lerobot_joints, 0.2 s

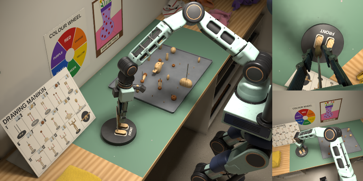R joints 0 57 48 89 -50 50 14, 527 316 94, 8 10 -99, -77 64 0, 33. Torso joints 330. Base. Camera -173 1364 1339, 38 -65 -65, -86 -51 0
{"j1.pos": -0.1, "j2.pos": 56.6, "j3.pos": 48.5, "j4.pos": 89.0, "j5.pos": -50.4, "j6.pos": 49.8, "j7.pos": 14.1, "grip.pos": 24, "t1.pos": 330.2, "forward.pos": 0.0, "left.pos": 0.0, "turn_left.pos": 0.0}

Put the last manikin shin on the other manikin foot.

{"j1.pos": 4.0, "j2.pos": 52.1, "j3.pos": 50.0, "j4.pos": 94.3, "j5.pos": -48.6, "j6.pos": 49.3, "j7.pos": 13.7, "grip.pos": 24, "t1.pos": 330.2, "forward.pos": 0.0, "left.pos": 0.0, "turn_left.pos": 0.0}
